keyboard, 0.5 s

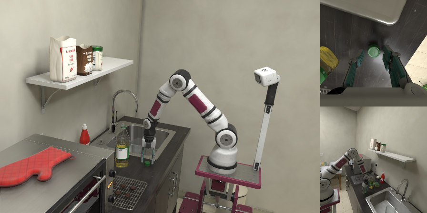R -2 918 1713, 0 100 0, 100 0 -3, 50. Camera 953, 3 31 95, 100 -8 0

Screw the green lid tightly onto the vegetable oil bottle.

> d1 f13
